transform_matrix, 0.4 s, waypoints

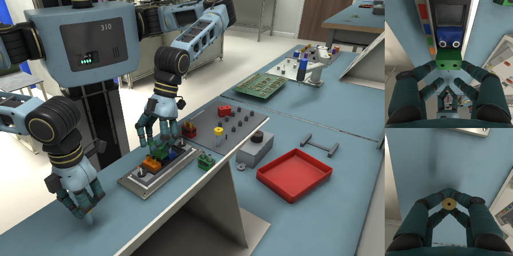R 533 -228 59, 0 0 -100, 90 43 0, 0, tips 19 -3 130, 19 4 130, -19 4 130, -19 -2 129. L 477 -20 100, 11 -41 -91, 96 27 0, 39, tips 18 27 131, 19 -28 131, -19 -17 129, -19 18 129. Base. Camera 997 -270 508, -68 50 -53, 60 80 -2
right matrix: -0.434 0.901 0.000 0.533 0.901 0.434 0.001 -0.228 0.001 0.000 -1.000 0.059; gripper: 0.000; thumb: 0.019 -0.003 0.130; index: 0.019 0.004 0.130; middle: -0.019 0.004 0.130; ring: -0.019 -0.002 0.129
left matrix: -0.244 0.963 0.112 0.477 0.873 0.268 -0.407 -0.020 -0.422 -0.002 -0.906 0.100; gripper: 0.039; thumb: 0.018 0.027 0.131; index: 0.019 -0.028 0.131; middle: -0.019 -0.017 0.129; ring: -0.019 0.018 0.129
base: 0.000 0.000 0.000

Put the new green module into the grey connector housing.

right thumb: 0.019 0.002 0.128; index: 0.019 -0.005 0.126; middle: -0.019 -0.002 0.127; ring: -0.019 0.004 0.127
left matrix: -0.249 0.963 0.099 0.478 0.886 0.268 -0.378 -0.022 -0.391 -0.007 -0.920 0.086; gripper: 0.024; thumb: 0.018 0.023 0.130; index: 0.019 -0.022 0.130; middle: -0.019 -0.021 0.130; ring: -0.019 0.022 0.130
